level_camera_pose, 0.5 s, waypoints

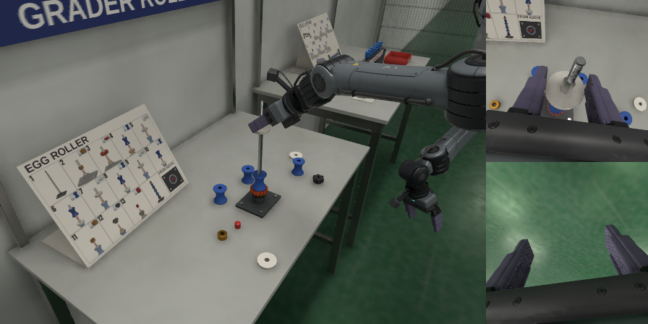R 625 810 880, 40 91 -7, -38 24 89, 94. L 50 428 855, -58 65 48, 64 0 77, 50. Base. Camera 1450, 0 55 84, 100 0 0
R656703470540591493462524589094 L512607464442565548564500577050 B500500500

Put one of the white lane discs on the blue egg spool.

R656703470540592493462523589094 L513637464440565547561500579040
